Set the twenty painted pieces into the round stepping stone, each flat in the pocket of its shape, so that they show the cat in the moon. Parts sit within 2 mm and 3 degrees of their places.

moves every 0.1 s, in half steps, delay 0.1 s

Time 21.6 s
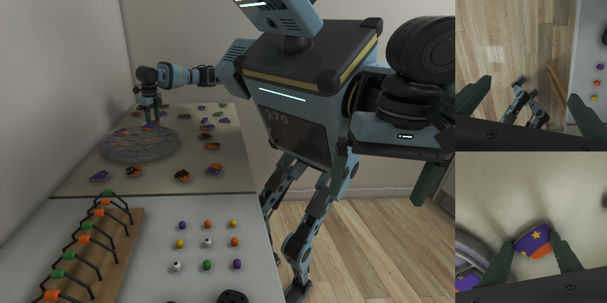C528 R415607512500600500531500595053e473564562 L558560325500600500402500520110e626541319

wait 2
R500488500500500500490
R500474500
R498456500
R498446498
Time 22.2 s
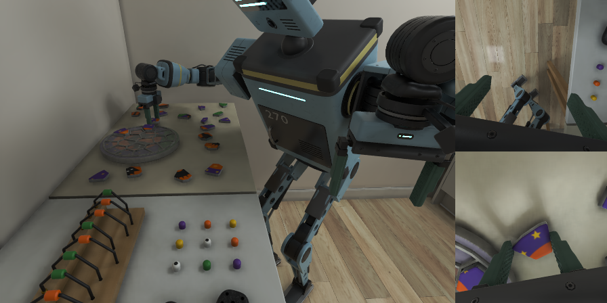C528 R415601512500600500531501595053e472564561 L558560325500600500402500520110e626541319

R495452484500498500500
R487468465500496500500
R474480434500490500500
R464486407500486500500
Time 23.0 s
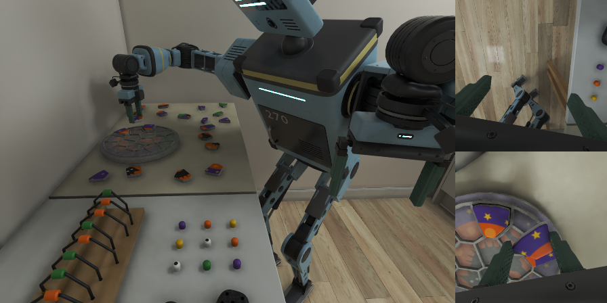C528 R404592481500600500516500599053e450534542 L558560325500600500402500520110e626541319

R459506393498484502500
R459508393498484500500
R462514401500486500500
R467518414500488502500
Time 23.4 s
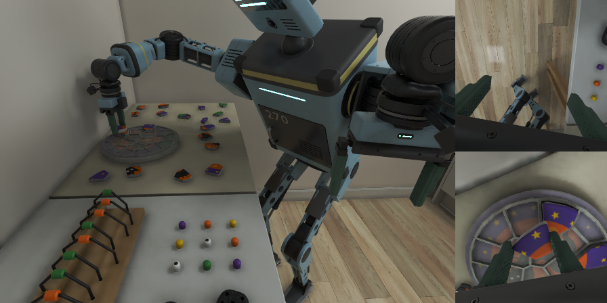C528 R395594458500600500504500600053e440523519 L558560325500600500402500520110e626541319

R477516438498490502500
R487510463498494500500
R493504485
R498502496
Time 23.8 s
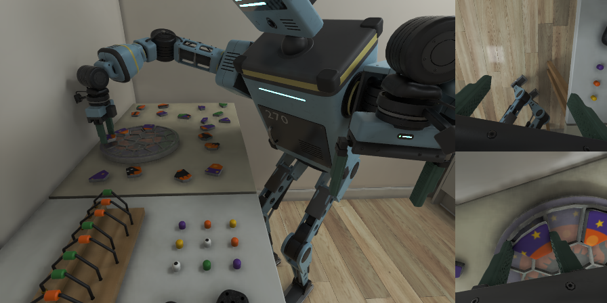C528 R392596448500600500500500600053e437523508 L558560325500600500402500520110e626541319

hold
hold
R500506500500498500500
R502512498
R502516500
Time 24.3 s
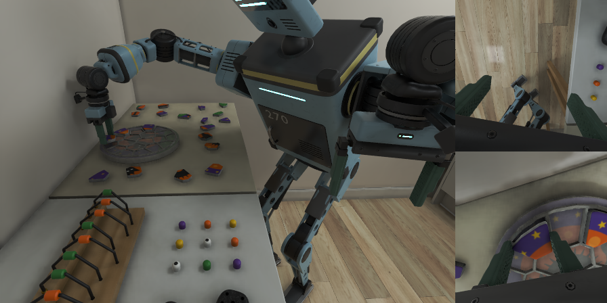C528 R392597448500600500499500600053e437524508 L558560325500600500402500520110e626541319

R500518500
R500516500
R500510500500500500510
R500502500500500500507
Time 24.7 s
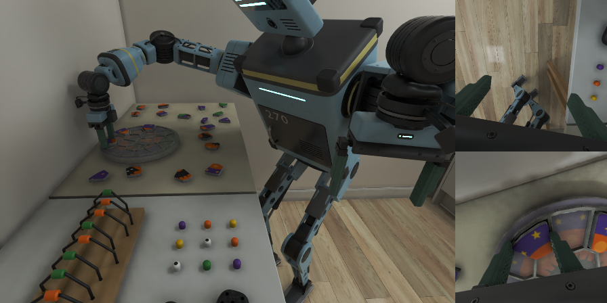C528 R392601448500600500499500600053e436525508 L558560325500600500402500520110e626541319

hold
hold
hold
hold
R500486500
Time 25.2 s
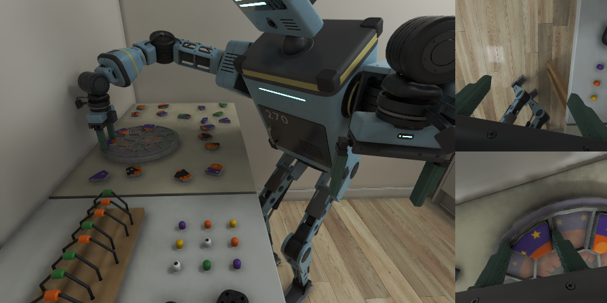C528 R392601448500600500499500600060e436525508 L558560325500600500402500520110e626541319

R500472504500500500506
R500468518500498500500
R497472540
R495478579500494500500
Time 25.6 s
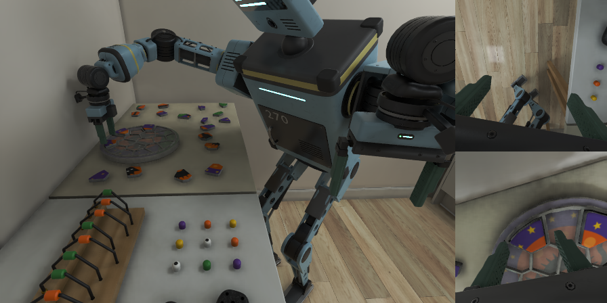C528 R392595452500600500498500600066e438523512 L558561325500600500402500520110e626541319

R493484613500492500500e528522596
R493490627500492500500
R493496629500490500500
R493500629500490500500
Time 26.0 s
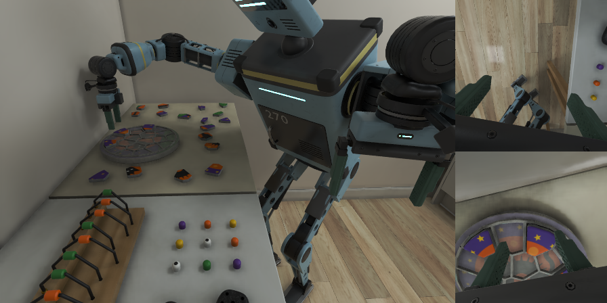C528 R390592479499600499491501600066e445529533 L558560325500600500402500520110e626541319

R493500627500492498500
R491502627502492498500
R491500627502490500500
R491500629502490500500
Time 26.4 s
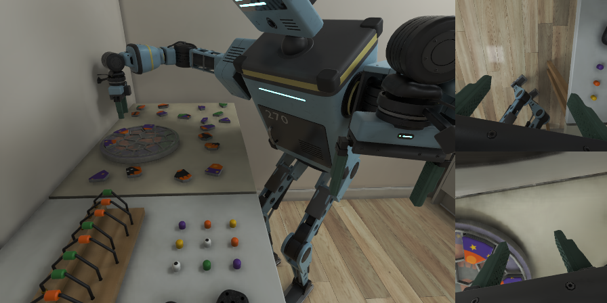C528 R387592507500600499484501599066e453539548 L558560325500600500402500520110e626541319

R491500629502492500500
R491500629502492500500
R491500629502492500500
R491504627502492500500
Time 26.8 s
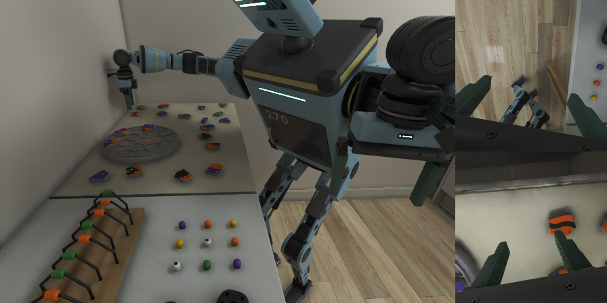C528 R385592536500600499478501597066e459548554 L558560325500600500402500520110e626541319

R491508627502490502500
R492514619502492502500
R491516603502494500500
R492514573502494500500
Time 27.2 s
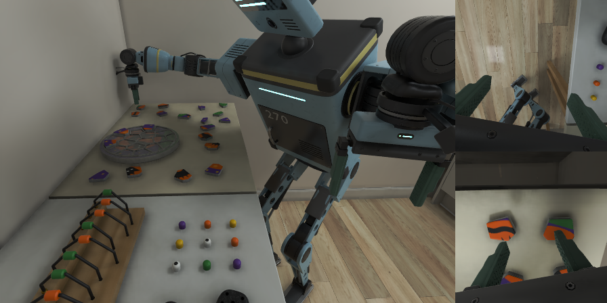C528 R384596561501600499472501596066e459549554 L558560325500600500402500520110e626541319

R494508547
R496502522
R497500506502500502500
hold
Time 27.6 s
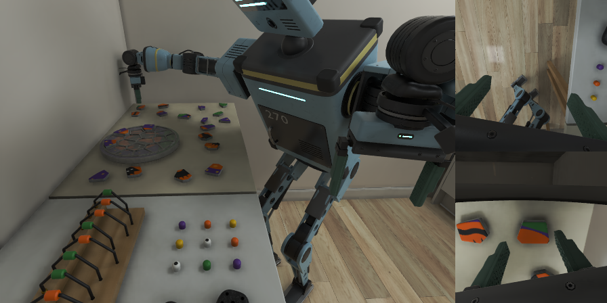C528 R383597567500600500470501595066e458547553 L558560325500600500402500520110e626541319

hold
R502516502500502500500
R504532502500504500500
R504538502500504500500
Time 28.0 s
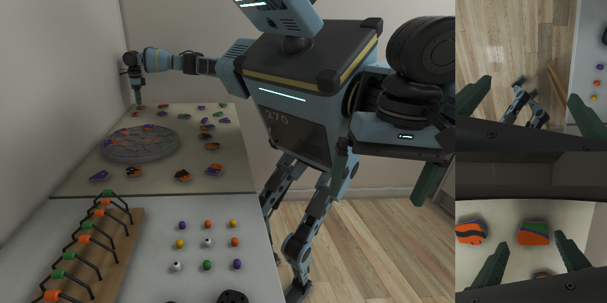C528 R383601567500600500471500596066e459548554 L558560325500600500402500520110e626541319

R502534502
R500524500500502500500
R498514500
hold
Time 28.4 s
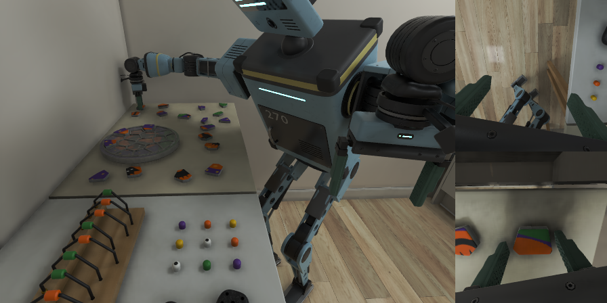C528 R383607568500600500473500596066e459549554 L558560325500600500402500520110e626541319

R500500500
hold
R500500500500500500480
hold
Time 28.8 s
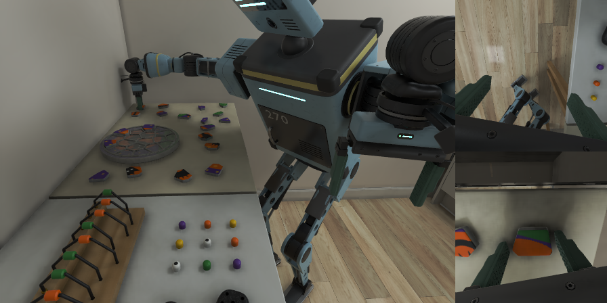C528 R383607568500600500473500596060e459549554 L558560325500600500402500520110e626541319

hold
hold
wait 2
R500484500500500500490
R502466496500498500500
